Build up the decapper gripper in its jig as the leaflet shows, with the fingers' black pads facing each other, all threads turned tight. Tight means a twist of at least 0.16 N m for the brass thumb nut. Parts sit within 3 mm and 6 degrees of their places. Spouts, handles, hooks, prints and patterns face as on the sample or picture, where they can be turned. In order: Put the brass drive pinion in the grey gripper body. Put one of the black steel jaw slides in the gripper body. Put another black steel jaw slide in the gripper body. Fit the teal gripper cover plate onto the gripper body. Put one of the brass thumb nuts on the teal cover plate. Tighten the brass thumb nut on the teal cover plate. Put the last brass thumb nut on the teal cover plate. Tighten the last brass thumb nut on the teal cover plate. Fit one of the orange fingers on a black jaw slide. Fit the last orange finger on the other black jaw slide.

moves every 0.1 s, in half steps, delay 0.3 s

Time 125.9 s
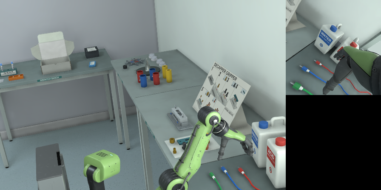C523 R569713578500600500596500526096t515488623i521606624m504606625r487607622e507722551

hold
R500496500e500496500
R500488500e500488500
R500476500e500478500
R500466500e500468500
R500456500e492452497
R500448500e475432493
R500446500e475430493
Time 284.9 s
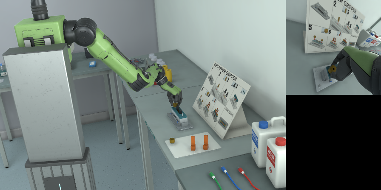C523 R523726737502600507587502451008t508530624i517563625m507544564r490542557e479663675

Rt504493500i499508500m500500504r500499504
Rt505495500i498505500m500500506r500499505
Rt505497500i498502500m500500506r500499506
Rt503500500m500500505r500499504
Rt503501500m500500502
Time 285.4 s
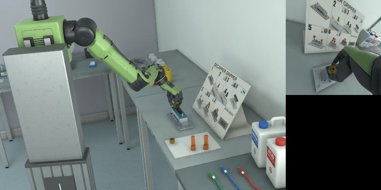C523 R523726737502600507587502451016t508525624i517568626m507544566r490541559e479663676

Rm500500502r500500502
R500500500
hold
hold
R499480501499500499500
R496462496496500496500t500496501i500504500
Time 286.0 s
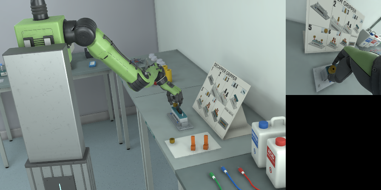C523 R523726737502600507587502451019t515523624i515571626m507543574r490540566e479663676

R488464468495496491500
R477476438493490490500t500497500
R469488418492488488500
R465496410492488491500
R467504409493486493500
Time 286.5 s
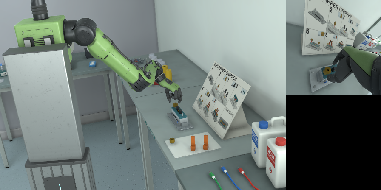C523 R521720732506600504588497453024t515520625i515574626m507543574r490540566e480662672

R467508412496484496500
R467510412497486497500
R467510409499486499500
R468512408499486501500
R468512410498486504500
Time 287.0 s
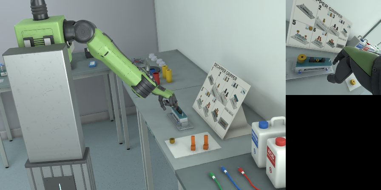C523 R513719708513599501593488466025t515519624i515575626m507543574r490540566e485659646

R468512416498488507500
R470512425497490508500
R479512441497492508500
R485508460497494505500
R491504478
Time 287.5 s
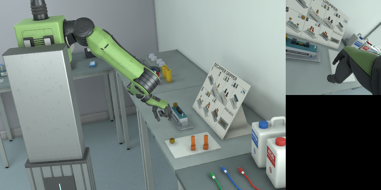C523 R504722684510599501597491478025t515519624i515575626m507543574r490540566e490646625

hold
hold
R499502501500500500500
B501500499
B506500490
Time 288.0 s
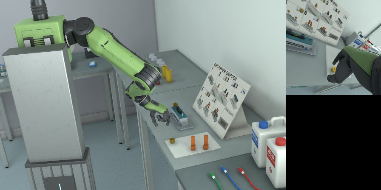C523 R502723676507600500598493481025t515519624i515575626m507543574r490540566e491640619

B515500475
B525499457
R500500503 B534498443
B539498435
B540497434
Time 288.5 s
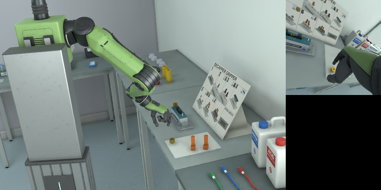C523 R503723674506600500597494477025t515519624i515575626m507543574r490540566e490640619

B538498437
B533498446
B524499459
B514499475
hold
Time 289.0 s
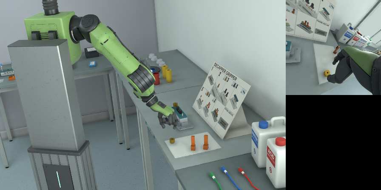C523 R511723667506600498589494455025t515519624i515575626m507543574r490540566e485640615

R499498499
hold
hold
hold
hold
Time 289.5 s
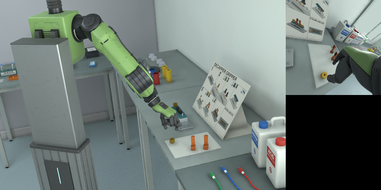C523 R512723664506600498586494449025t515519624i515575626m507543574r490540566e483640614

hold
hold
R501520499501500504500
R503540500503500506500
R501546499501502507500
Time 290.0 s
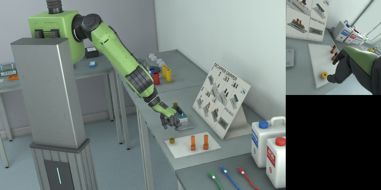C523 R512723664506600498586494450025t515519624i515575626m507543574r490540566e483640614

R500542497503502506500
R499526499
R500508500501500501500
hold
hold
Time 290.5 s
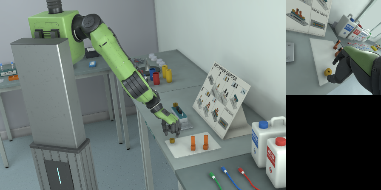C523 R513733664501600499586499449025t515519624i515575626m507543574r490540566e479646615

R500514500500500503500
R500528500501500504500t500505500i500495500
R500530500501500504500i500494500
R500522500t500505500i500494500
R501512501t500504500i500494500
R499504501500500500500t500504500i500494500
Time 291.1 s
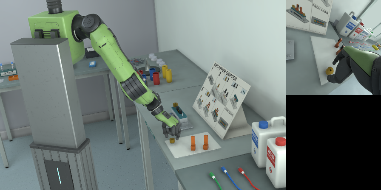C523 R513737664499600500586501449023t515520624i515574626m507543574r490540566e477648616

Ri500494500
Rt500504500i501494500
Rt500499500i500498499
R500500500t500504499i501494498m500500499r500500499
Rt500509498i501490497m500500497r500500497
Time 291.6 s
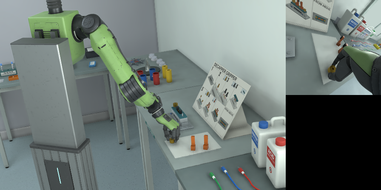C523 R513740664497600500586502449012t515527624i515565626m507543574r490540566e475650617

Rt501510498i501492498
R500498500t501510498i501492498m500500497r500500497
R500490500m500500497r500500497e500490500
R500478500m500500497e500478500
R500470500m500500497r500500497e499470501
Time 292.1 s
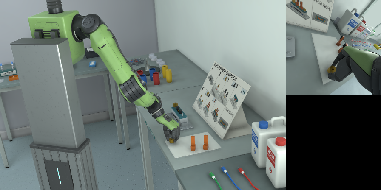C523 R513740664497600500586502449011t515527624i515562625m507544572r490540564e475650617

R500476500e499476501
Rm500500497r500501497
hold
Rm500500497r500501498
hold
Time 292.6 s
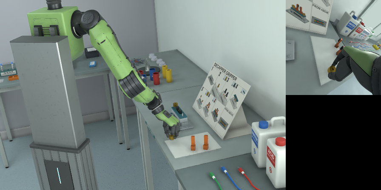C523 R513735664497600500586502449011t515527624i515563625m507544568r490540560e475645617

Rm500501498r500501498
R501496507
R509488522500496500500
R516480542500492497500
R525472561500490497500
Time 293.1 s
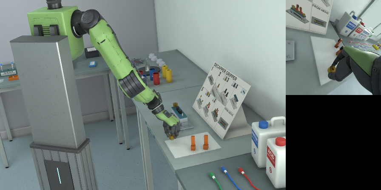C523 R513735664497600500586502449011t515527624i515563625m507544564r490542557e475645617

R530466575497488497500
R532464581497486497500
R534464585499484499500
R534466585499484499500
R534468585500486500500
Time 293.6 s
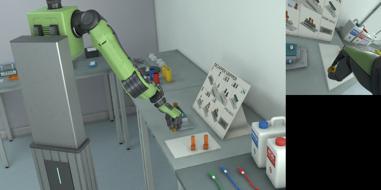C523 R518729677500600499589500455011t515527624i515563625m507545563r490542556e479648623

R534476580500488500500
R529484571501488501500
R521498551503490503500
R513508529
R505506512501498501500
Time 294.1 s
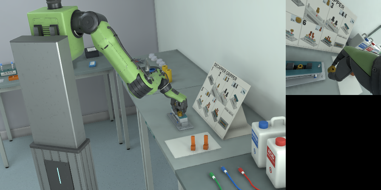C523 R527720700500600498595499468011t515527624i515563625m507545563r490542556e483655639

R500500503
hold
hold
R500500500
hold
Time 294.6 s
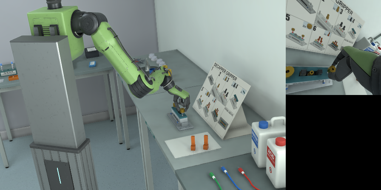C523 R530721707498600499596501472011t515527624i515563625m507545563r490542556e483658645

R500502500
R500506500
R499508501e500508500
R499508501e501512499
R500506500e501510499
R500506500e500508500
R497508500e500508500
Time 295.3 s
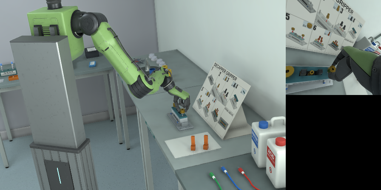C523 R531722707498600500596502472011t515527624i515563625m507545563r490542556e483659645

R497508500e500508500
R500506500
R500504500
hold
R500502500
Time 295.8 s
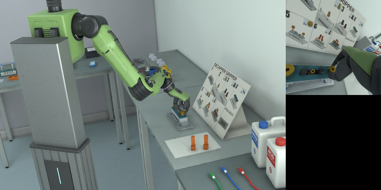C523 R530724707498600499596501472011t515527624i515563625m507545563r490542556e483662645

hold
R500500500
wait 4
R500498500t502508498i501493498r500501500
R500496500t501504499i501497499
Rt500499500i500501500r500499500
Rt500498500i500502500r500499500
Rt500497500i500503500
Rt500497500i500504500
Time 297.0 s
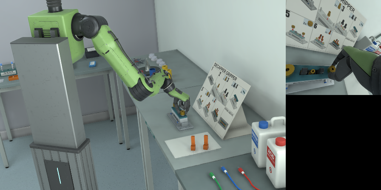C523 R531725707498600499596501472013t516526624i516563626m507545563r490543556e483662645

Rt500492500i500510500m500499504r500499503
Ri500510500m500499507r500499505
Rm499499507r500498506
Rm499500506r500499506
Rr500500505
R489500502501500501500m500500503
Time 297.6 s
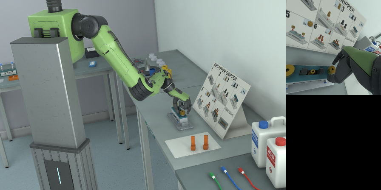C523 R531724707499600499596501472026t515518624i515575626m507544569r490541559e483662645

R477502504503500503500r500500502
R472502496503500503500
R471500486
R467500490500500503500
R462498502503498506500
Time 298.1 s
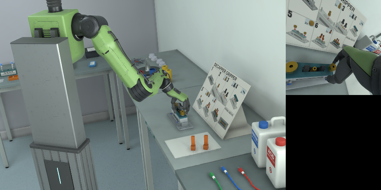C523 R528724708497600501596503472028t515517624i515576626m506543574r490540565e482662645

R466498519503498506500i500494499
R480498534504498504500i501492499
R501498540
R520500541i502495500
R535504525500498497500i502502501
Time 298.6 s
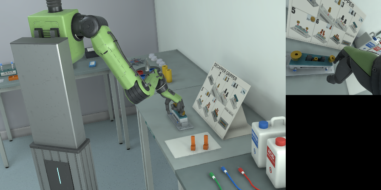C523 R519724707493600502596507472030t515517624i513580625m506543574r490540566e478663642

R541506501499500496500i501505501
R534506481497500494500i500508502
R520504466496502496500i499510502
R498502462i498510501
R479502465497502500500i498506500
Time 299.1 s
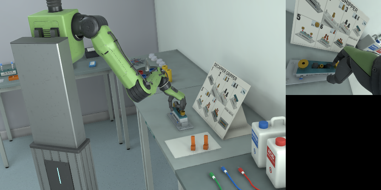C523 R525724713495600503596505473024t515517624i517568624m506543574r490540566e480664647

R468500483500500503500i498500499
R463498504501500504500
R469498522503500506500i499497500
R481498533503498506500i500495500
R501498537i502493500
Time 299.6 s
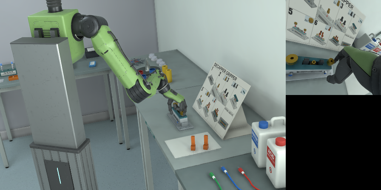C523 R523725706496600501596504473030t515517624i515582626m506543574r490540566e480662641

R520500544506496500500i503491500
R536502535503496497500i502497500
R545506511499498496500i501504501
R536506484496500496500i500508501
R523504463496500496500i499510501
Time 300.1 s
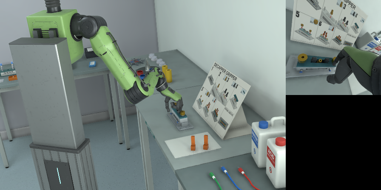C523 R521724712493600504596508472024t515517624i515569624m506543574r490540566e478665646

R501502459i499509501
R478502463497502500500i498505500
R467498484500502503500i498500500
R466498504501500504500i499498500
R472498523503498506500i500497500
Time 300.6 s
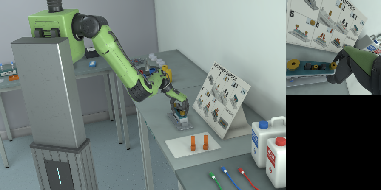C523 R526725707497600501596503473030t515517624i516581626m506543574r490540566e481662644

R481498533503498506500i501495500
R501498537504498502500i502493500
R520500544i503491500
R536502532500496497500
R544506507499498496500i501505500
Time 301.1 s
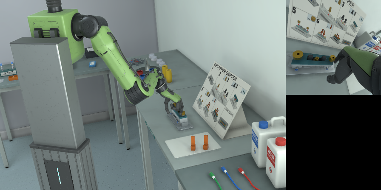C523 R519724707493600502596507471031t515517624i513583625m506543574r490540566e478664643

R538506482497500494500i500507501
R522504464496500496500i499509501
R509502468i499509501
R501502480i498505500
R500500494499502499500
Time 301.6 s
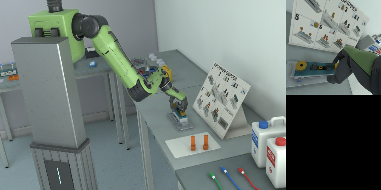C523 R527724712496600503596505473025t515517624i517571625m506543574r490540566e481664647

R501500501i499499500
R500500503500500500500i500497500
R490498495
R477496483499500501500
R467496487500500503500
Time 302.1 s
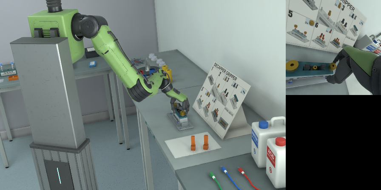C523 R527725708497600501596503472029t515517624i515579626m506543574r490540566e481662644

R462496502501500504500i500495500
R468498521503498506500
R481498536504498504500i501494499
R502498538
R521502532
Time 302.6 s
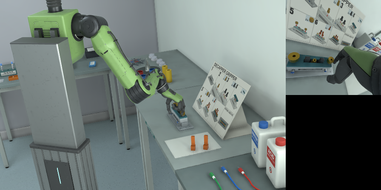C523 R520724706494600501596506472029t515517624i514579626m506543574r490540566e479662641

R533504516500500497500
R538504498499500496500i501504501
R532502479497500494500i500507502
R520502466496502496500i499511502
R499504460i498511501
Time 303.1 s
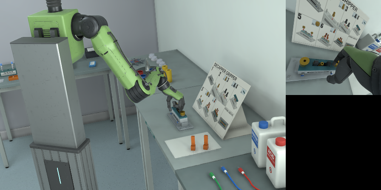C523 R523724713494600503596507473023t515517624i516567624m506543574r490540566e479665647

R479504462497502500500i498507500
R467498481500500503500i498501500
R461496505501500504500i498498500
R469498522503500506500i499497500
R481498533504498504500i500495500
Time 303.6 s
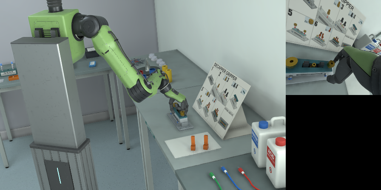C523 R524724706497600501596504472030t515517624i516581626m506543574r490540566e481662642

R502498536i502494500
R522500539i502494500
R535502527500498497500
R542504505499498496500i501505500
R535504479497500494500i500508501
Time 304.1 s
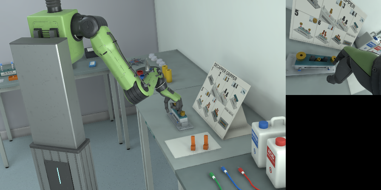C523 R519723710493600503596508472026t515517624i514572625m506543574r490540566e478664644

R522504464497502494500i500510501
R501502459495502497500i499510501
R481502464i498505500
R467498484500500503500i498500500
R463498504501500504500i499498499
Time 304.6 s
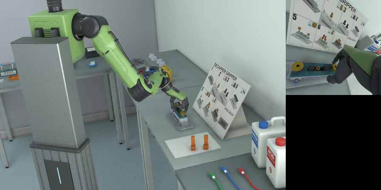C523 R527724710497600501596503473029t515517624i517579626m506543574r490540566e481663646

R471498521503500506500i500496499
R483498534504498504500i501495500
R501498537i502493500
R520500541i502495500
R535502525500498497500
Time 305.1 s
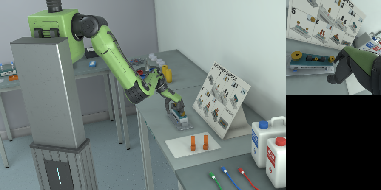C523 R520724707494600501596506472031t515517624i513582625m506543574r490540566e478663642

R542504502499498496500i501504501
R535504479497500494500i500507502
R523504466497502494500i499510502
R512502468i498510501
R503504476496502498500i498508500
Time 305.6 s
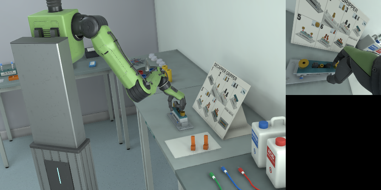C523 R525724713495600502596505474024t515517624i517569624m506543574r490540566e480664647

Ri498502500
Ri500498500
R501498504500500500500i500496500
hold
hold
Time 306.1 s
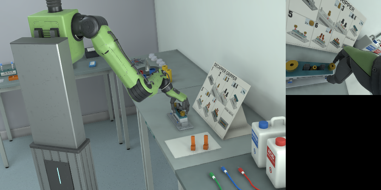C523 R527724708497600501596503472030t515517624i515580626m506543574r490540566e481662644

R500500503
Ri500499499
hold
hold
R500498500
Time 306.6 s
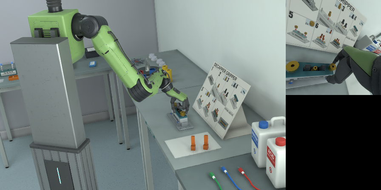C523 R527724709497600501596503472028t515517624i515577626m506543574r490540566e481662645

R499498499i500498500
R496500496
R493500493
R491500492
R489500491499500501500i500497500
R489500494
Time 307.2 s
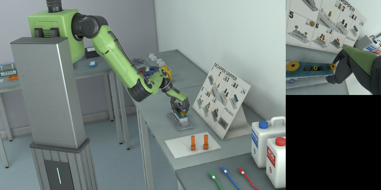C523 R527724708497600501596503472028t515517624i515577625m506543574r490540566e481662645

R486500496i500495500
R487500498
R486500499501500501500i501493500
R486498502
R487498504i502492500
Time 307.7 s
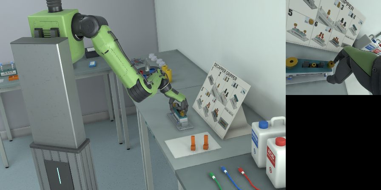C523 R525724707497600501596503473029t515517624i515579625m506543574r490540566e481662643

R487500506500500503500
R487498509i502492499
R488498511501498501500
R489498512
R492500512501498501500
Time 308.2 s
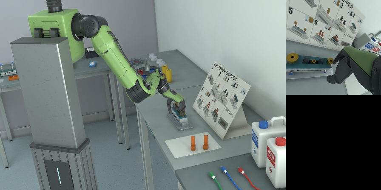C523 R522724706495600501596505472028t515517624i515576626m506543574r490540566e479662642

R494500514i501500500
R494500511501500501500i500502501
R494500511501500501500i500503501
R497500511501500501500i499504501
R499500511501500501500i499503500
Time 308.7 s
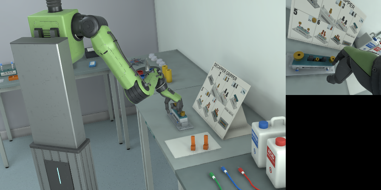C523 R519724708493600502596507473025t515517624i516571625m506543574r490540566e478664643

R501500513i499503500
R502500511
R505500509i500502500
R507500507501498499500i500502500
R508500509i500503500
